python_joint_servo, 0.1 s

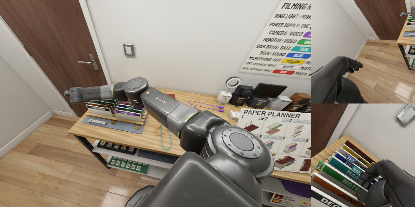R joints 86 6 -102 46 -134 85 -78, 678 -172 100, 11 -16 -98, 57 -80 20, 9, tips 15 35 124, 23 59 125, 6 59 125, -10 40 66, -22 39 59. L joints 32 119 19 117 121 -86 33, 272 342 476, 0 0 -100, -100 0 0, 96, tips 15 12 123, 21 -106 124, 4 -106 125, -13 -107 122, -28 -104 102. Torso joints 309. Base. Head -44 42. Camera 65 -55 586, 52 -51 -68, -69 -72 2
right.servo_j([1.505, 0.111, -1.772, 0.800, -2.333, 1.481, -1.361])
right.gripper.move(0.009)
right.move_thumb(0.015, 0.035, 0.124)
right.move_index(0.023, 0.059, 0.125)
right.move_middle(0.006, 0.059, 0.125)
right.move_ring(-0.010, 0.040, 0.066)
right.move_little(-0.022, 0.039, 0.059)
left.servo_j([0.554, 2.082, 0.339, 2.048, 2.107, -1.504, 0.576])
left.gripper.move(0.096)
left.move_thumb(0.015, 0.012, 0.123)
left.move_index(0.021, -0.106, 0.124)
left.move_middle(0.004, -0.106, 0.125)
left.move_ring(-0.013, -0.107, 0.122)
left.move_little(-0.028, -0.104, 0.102)
torso.move(0.309)
base.move(0.000, 0.000, 0.000)
head.move(-0.763, 0.735)

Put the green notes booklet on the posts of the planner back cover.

right.servo_j([1.503, 0.112, -1.772, 0.800, -2.332, 1.480, -1.361])
right.gripper.move(0.003)
right.move_thumb(0.015, 0.041, 0.124)
right.move_index(0.023, 0.054, 0.125)
right.move_middle(0.006, 0.054, 0.125)
right.move_little(-0.021, 0.039, 0.060)
left.servo_j([0.553, 2.082, 0.339, 2.047, 2.108, -1.503, 0.575])
